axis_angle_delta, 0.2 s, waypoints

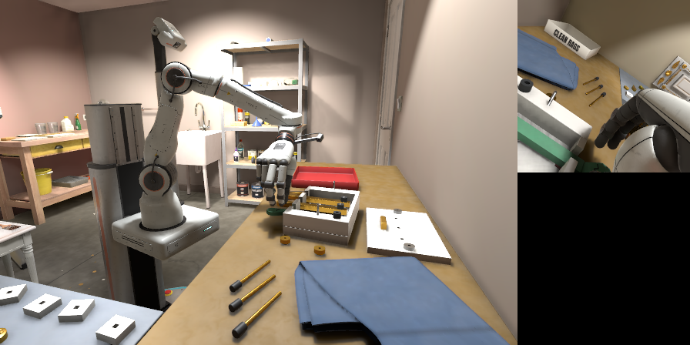R 515 107 85, 8 -22 -97, 18 -96 23, 42, tips 21 38 177, 30 95 178, 5 108 178, -14 53 147, -29 52 143. Base. Camera 931 -649 385, -54 81 -24, 84 55 -2

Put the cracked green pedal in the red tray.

position: 0.0 0.0 -0.3; rotation: 0.56 0.81 0.17 0.1; gripper: 4.2; thumb: 0.0 0.0 0.0; index: 0.0 0.0 0.0; middle: 0.0 0.0 0.0; ring: 0.0 0.1 0.0; little: 0.4 -0.2 -0.3
base: 0.0 0.0 0.0
